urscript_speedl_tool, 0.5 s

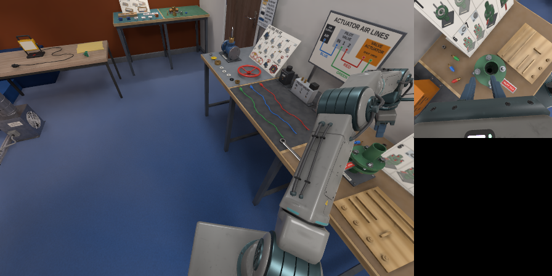R 696 502 480, 38 91 -18, -44 0 -90, 34. Base. Camera 740, 0 75 66, 100 0 0

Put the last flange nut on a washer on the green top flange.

speedl(in_tool([0.006, 0.007, 0.002, -0.01, 0.00, 0.02]), a=5)
rq_move(177)
set_base([0.002, 0.000, -0.010])
